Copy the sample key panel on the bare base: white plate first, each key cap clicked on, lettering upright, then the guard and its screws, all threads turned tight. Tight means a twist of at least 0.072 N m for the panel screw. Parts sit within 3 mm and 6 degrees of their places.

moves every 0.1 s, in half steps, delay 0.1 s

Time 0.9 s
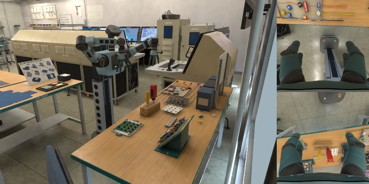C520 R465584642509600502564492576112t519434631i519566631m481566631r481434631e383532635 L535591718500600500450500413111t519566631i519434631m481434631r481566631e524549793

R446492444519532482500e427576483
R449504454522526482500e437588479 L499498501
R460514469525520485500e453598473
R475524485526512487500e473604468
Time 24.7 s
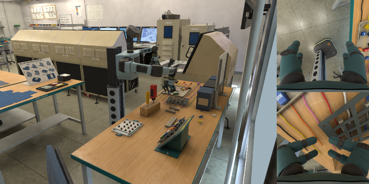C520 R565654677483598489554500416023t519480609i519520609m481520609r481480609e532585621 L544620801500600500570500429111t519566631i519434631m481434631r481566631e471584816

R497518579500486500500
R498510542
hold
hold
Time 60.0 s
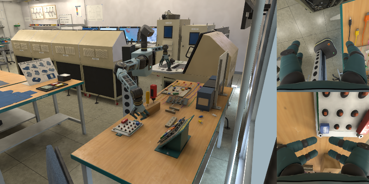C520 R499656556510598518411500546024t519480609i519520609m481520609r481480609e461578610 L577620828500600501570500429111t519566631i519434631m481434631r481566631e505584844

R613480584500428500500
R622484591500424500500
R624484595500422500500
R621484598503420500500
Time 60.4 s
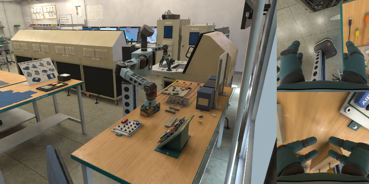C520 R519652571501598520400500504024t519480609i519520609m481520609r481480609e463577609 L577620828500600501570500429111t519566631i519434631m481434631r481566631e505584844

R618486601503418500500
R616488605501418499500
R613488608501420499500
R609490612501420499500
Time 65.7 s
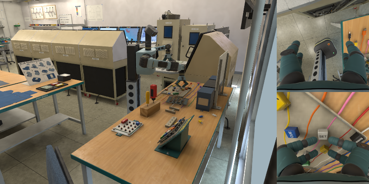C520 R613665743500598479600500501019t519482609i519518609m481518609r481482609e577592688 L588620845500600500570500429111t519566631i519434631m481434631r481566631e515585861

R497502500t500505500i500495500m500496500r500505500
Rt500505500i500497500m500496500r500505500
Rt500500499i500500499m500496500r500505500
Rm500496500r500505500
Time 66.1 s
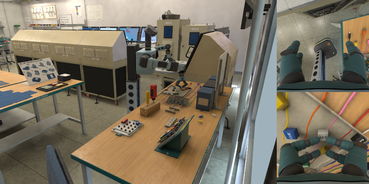C520 R613665743501598480600500501011t519487610i519515610m481513609r481488609e577592688 L587620845500600500570500429111t519566631i519434631m481434631r481566631e515585861

Rt500498500m500496501r500505501
Rm500496500r500505500
Ri500501501m500495501r500505500
Rm500495500
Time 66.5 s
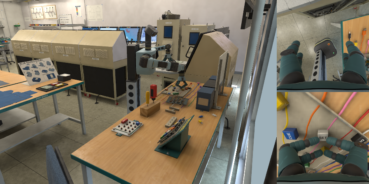C520 R613666743501598480600500501013t519486609i519515608m481509609r481493609e577593688 L588620845500600500570500429111t519566631i519434631m481434631r481566631e515585861

Rt500501500i500499500m500499499r500502499
R499496499t500503498i500496498m500497496r500503496
R497482497
R498464491t500503498i500496498m500496497r500504497
R494456470500508500500i500495498
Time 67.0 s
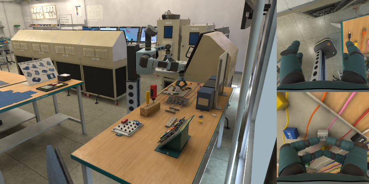C520 R613665743501598480600500501011t519486608i519514608m481507608r481495608e577592688 L588620845500600500570500429111t519566631i519434631m481434631r481566631e515585861

R492456442500516500500t500503498i500495497m500496497r500505497
R485462405499526501500t500504498i500494497m500495497
R482466375499534501500i500493496m500494496r500506496
R480468358499538501500
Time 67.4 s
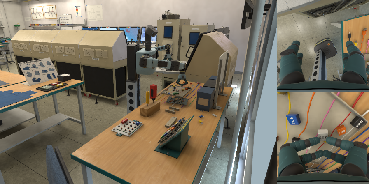C520 R612657734499598480600499493011t519487608i519514609m481507608r481495608e578588678 L588620845500600500570500429111t519566631i519434631m481434631r481566631e515585861

R477468352499542501500t500505497i500492494m500493495r500507495
R475468352500542503500i500491494
R472470352500542503500t500506496m500492494r500508494
R469474352500542503500i500490493
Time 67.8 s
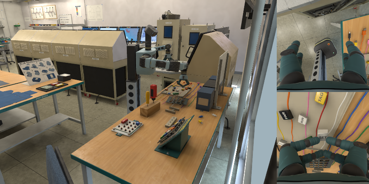C520 R608652708495598481595499469011t519487609i519514609m481507608r481496608e572584654 L588620845500600500570500429111t519566631i519434631m481434631r481566631e515585861

R466476351499542501500t500507495i500489492m500491493r500509493
R463478351499544501500
R459482353499544501500
R453484352499544501500
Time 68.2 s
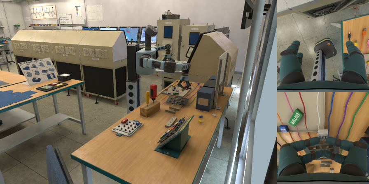C520 R603647681490598484584499446011t519487608i519514609m481506608r481496608e558581634 L588620845500600500570500429111t519566631i519434631m481434631r481566631e515585861

R449486354499544501500
R445488355500544503500
R439490358498544504500
R433492360497544503500
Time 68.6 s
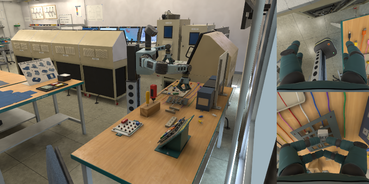C520 R594645655486598487566500425011t519487608i519514609m481506608r481496608e539580621 L587620845500600500570500429111t519566631i519434631m481434631r481566631e515585861

R428494363499544501500
R420496367499544501500
R414498372499544501500
R409502375499542501500
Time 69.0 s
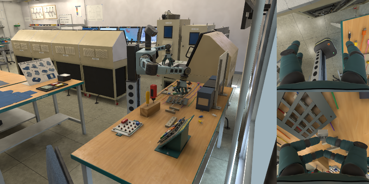C520 R580643628482598493540501408011t519487608i519514609m481506608r481496608e514580614 L587620845500600500570500429111t519566631i519434631m481434631r481566631e515585861

R403504380499542501500
R397506386499542501500 L499500501
R391506391499542501500
R385508396499540501500
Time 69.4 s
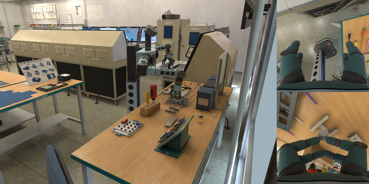C520 R565644609480598497518501402011t519487608i519514609m481506608r481496608e500580615 L587620845500600500570500429111t519566631i519434631m481434631r481566631e515585861

R381512401499540501500e423504522 Le501500499
R378514406499538501500
R376518413499538501500
R371520420499538501500
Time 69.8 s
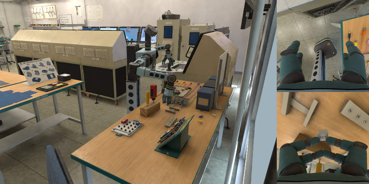C520 R544646590480598502493501400011t519487608i519514609m481506608r481496608e486580618 L587620845500600500570500429111t519566631i519434631m481434631r481566631e515585861

R369522423499538501500
R366524425499536501500
R367524427499534501500e473504514
R370526433499534501500e480508513
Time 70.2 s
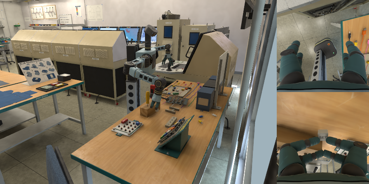C520 R521650576481598507470501405011t519487608i519514609m481506608r481496608e477580623 L587620845500600500570500429111t519566631i519434631m481434631r481566631e515585861

R375524439499532501500e488510508
R397520451497526503500
R425514463497518503500t500507496i500488491r500509493
R458508479497510503500
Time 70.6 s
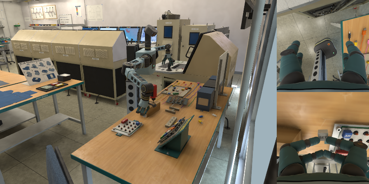C520 R499654565483598511451502413011t519487608i519514609m481506608r481496608e474581624 L587620845500600500570500429111t519566631i519434631m481434631r481566631e515584861

R482502492499504501500
Rt500506496i500490492m500492494r500508494
Rt500504498i500493495m500495497r500505497
Rt500503499i500494496m500496498r500504498
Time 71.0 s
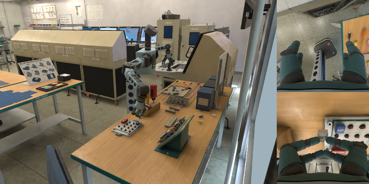C520 R494656562483598512448501415011t519487609i519514609m481506608r481496608e475581624 L587620845500600500570500429111t519566631i519434631m481434631r481566631e515584861

B500499500
Rr500504497 B497491500
B493477500
B490464501
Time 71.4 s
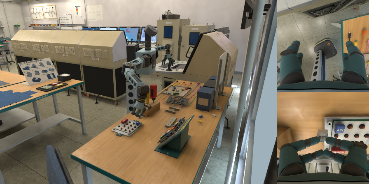C520 R493655562482598511448500415011t519486610i519514608m481507609r481495609e474581623 L587621844500600500570500429111t519566631i519434631m481434631r481566631e515584859

R493510490 B489460501
B490464500
B493476500
hold
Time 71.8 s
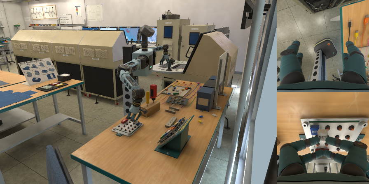C520 R484657546483598512448501415011t519486610i519513608m481507609r481495609e466581608 L577619828500600501570500429111t519566631i519434631m481434631r481566631e506584845

hold
hold
hold
hold
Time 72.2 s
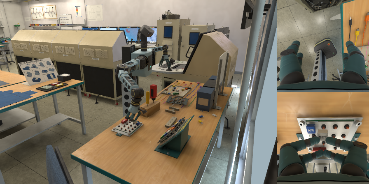C520 R484655546482598511448500415011t519486610i519513608m481507609r481495609e464581607 L577621829500600500570500429111t519566631i519434631m481434631r481566631e505584843

hold
hold
hold
hold
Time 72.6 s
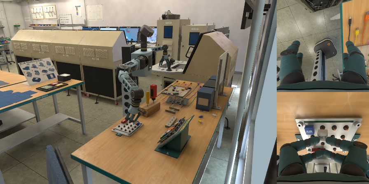C520 R484656545483598511448501415011t519486610i519513608m481507609r481495609e465581606 L577620827500600501570500429111t519566631i519434631m481434631r481566631e505584843

hold
Rt500504497i500496497
hold
R500504500t500505496i500493496m500494495r500506495
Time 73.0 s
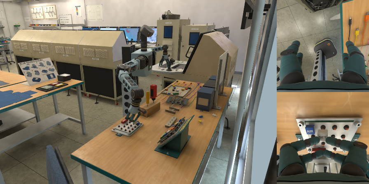C520 R484656545483598511448501415011t519486610i519514608m481507609r481495609e465581606 L577620828500600500570500429111t519566631i519434631m481434631r481566631e505584844

R500516500t500507495i500490494m500491493r500509493
R500528500500498500500i500490493r500509492
R500534500
R500534500t500508494i500487490m500489491r500511491
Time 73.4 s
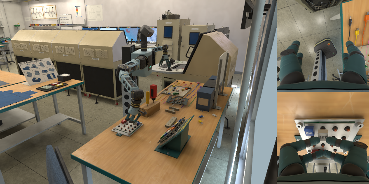C520 R484658545482598511448501415011t519487609i519514609m481507608r481496608e466581606 L577620828500600500570500429111t519566631i519434631m481434631r481566631e505584844

R501532501t500510493i500485488m500487489r500512489
R499526501t500508494i500487490m500489491r500511491
R499522501t500510494i500485490m500488490r500512489
R499516499t500511493i500483489m500486488r500514487
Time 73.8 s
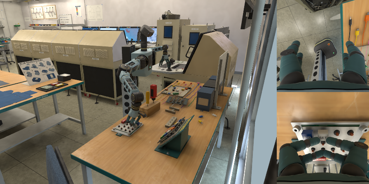C520 R484662545483598511448500414011t519487607i519515607m481506608r481496608e468582605 L577620829500600500570500429111t519566631i519434631m481434631r481566631e505584843

R499500499t500512492i500481487m500484485r500516485
R499490499t500513491i500480485m500483483r500517483
R499488499t500514490i500479483m500482482r500518482
Rt500514489
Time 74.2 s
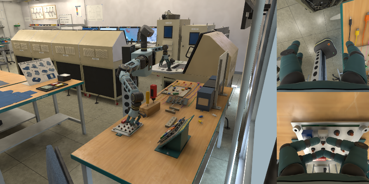C520 R484662545483598511449500414011t519487608i519514608m481506608r481496608e467582605 L577620828500600500570500429111t519566631i519434631m481434631r481566631e505585843

Rt500515488
hold
hold
Rt500510493i500487490m500488491r500512490
